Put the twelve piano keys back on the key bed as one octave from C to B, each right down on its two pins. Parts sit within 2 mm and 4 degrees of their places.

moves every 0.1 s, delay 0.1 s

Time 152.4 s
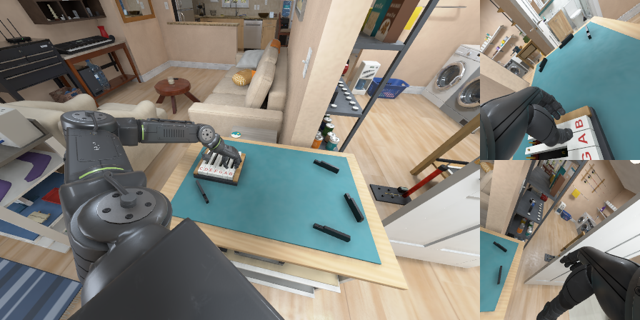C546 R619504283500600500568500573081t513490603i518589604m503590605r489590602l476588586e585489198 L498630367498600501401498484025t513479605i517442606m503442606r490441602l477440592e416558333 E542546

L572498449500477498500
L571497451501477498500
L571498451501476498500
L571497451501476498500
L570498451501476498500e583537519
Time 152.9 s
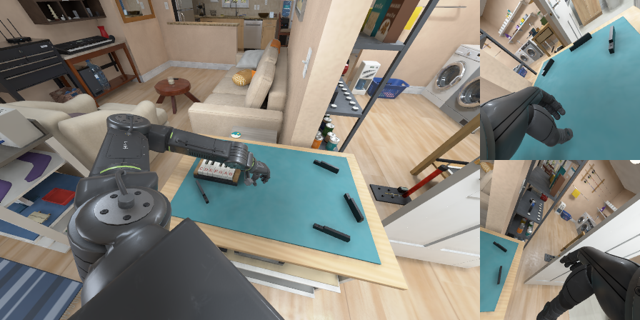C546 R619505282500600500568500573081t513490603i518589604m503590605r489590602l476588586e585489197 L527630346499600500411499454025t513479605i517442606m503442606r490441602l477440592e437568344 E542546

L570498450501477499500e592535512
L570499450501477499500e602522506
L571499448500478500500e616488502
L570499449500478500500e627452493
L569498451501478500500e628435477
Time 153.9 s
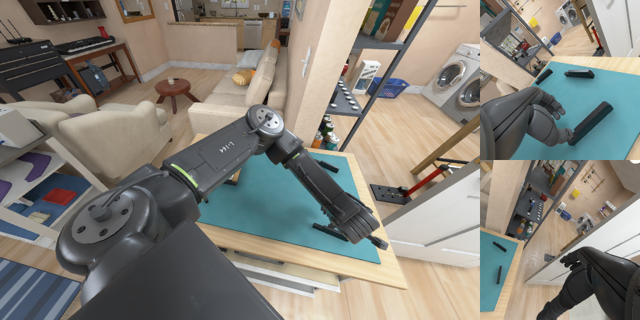C546 R618504282500600500568500573081t513490603i518589604m503590605r489590602l476588586e583489198 L579631308499600500453500412025t513479605i517442606m503442606r490441602l477440592e514555332 E542546

L509511493e515497484
Re500503503 L502506497
hold
hold
hold
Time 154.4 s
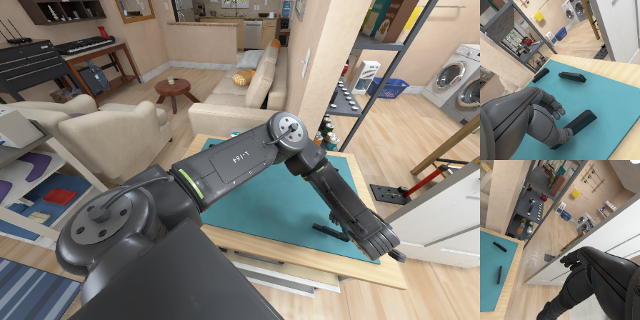C546 R618504282500600500568500573081t513490603i518589604m503590605r489590602l476588586e584489197 L584635304500600500458500409025t513479605i517442606m503442606r490441602l477440592e522555324 E542546

hold
hold
hold
L498500501
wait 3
L498506502
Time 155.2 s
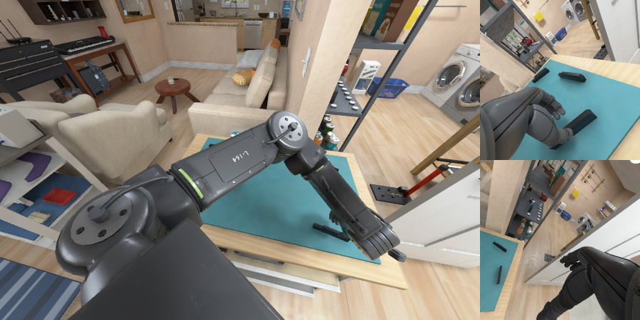C546 R618504282500600500568500573081t513490603i518589604m503590605r489590602l476588586e584489197 L584635304500600500458500409025t513479605i517442606m503442606r490441602l477440592e521555324 E542546

L498513504
L499518504
L499518502t500496500i500504500m500504500r500503500l500502500
L499515501t500494500i500506500m500506500r500505500l500504500
L498511500t500494500i500506500m500506500r500505500l500504500
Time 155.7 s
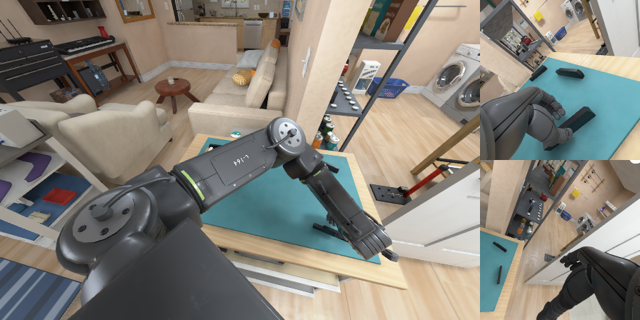C546 R618504282500600500568500573081t513490603i518589604m503590605r489590602l476588586e584489197 L584641305500600500458500409019t513477605i517445606m503445606r490444602l477442592e522559323 E542546

Lt500494500i500506500m500506500r500506500l500505500
Lt500495500i500506500m500506500r500506500l500505500
Lt500495500i500506500m500506500r500505500l500505500
Lt500499499i500507499m500502499r500506500l500506500
L499500500t500495499i500503499m500502499r500508500l500508500
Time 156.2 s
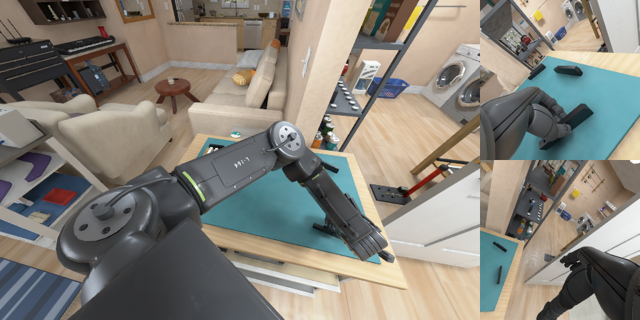C546 R618504282500600500568500573081t513490603i518589604m503590605r489590602l476588586e584489197 L584643305500600500458500409009t513473605i517452606m503452606r490451603l477449592e522560323 E542546

Lt501490497i500504498m500503498l500508500
Lt501484495i500504498m500504498r500502499
Lt501483494i500505498r500504498
Li500507498
Lt500486495r500503499
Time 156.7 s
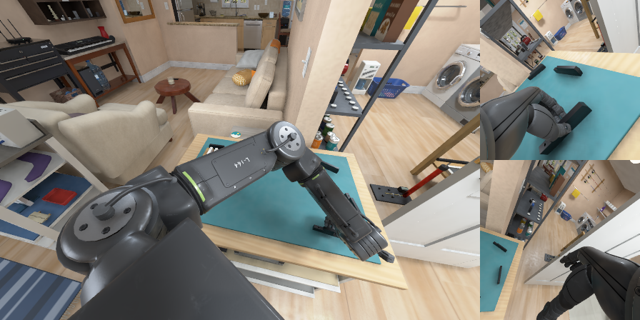C546 R618504282500600500568500573081t513490603i518589604m503590605r489590602l476588586e584489197 L584643305500600500458500409007t514471605i518452606m503453605r489454603l477457592e522560323 E542546

L499495500i499508497
L499486500
L497473501e500475503
L494459503500501500500e499456503
L485456510500505500500e489446510
